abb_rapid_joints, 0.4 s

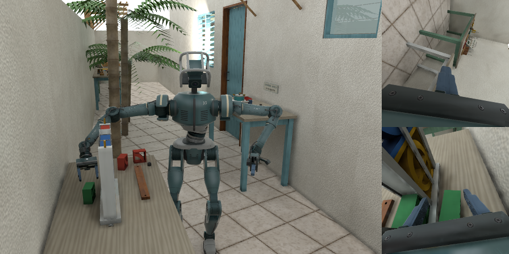R joints 77 77 -110 58 -4 38 -94, 532 -577 135, 76 31 -57, 38 -92 0, 78. L joints 28 88 -84 121 -69 -37 48, 402 345 107, 91 -24 -34, 33 -10 94, 0. Torso joints 368. Base. Camera 2087 -10 865, -96 -1 -27, -1 100 0
T_ROB_R: MoveAbsJ [76.9,76.6,-110.3,58.3,-3.9,37.8,-94.5], vmax, fine, tool0;
T_ROB_R: g_MoveTo 77.9;
T_ROB_L: MoveAbsJ [27.8,88.1,-84.0,120.5,-68.7,-37.4,48.3], vmax, fine, tool0;
T_ROB_L: g_MoveTo 0.0;
Set_torso [367.9];
Set_base [0.0,0.0,0.0];

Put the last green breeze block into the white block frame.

T_ROB_R: MoveAbsJ [64.9,70.8,-105.7,50.1,6.9,39.3,-104.4], vmax, fine, tool0;
Set_base [0.1,0.1,0.0];
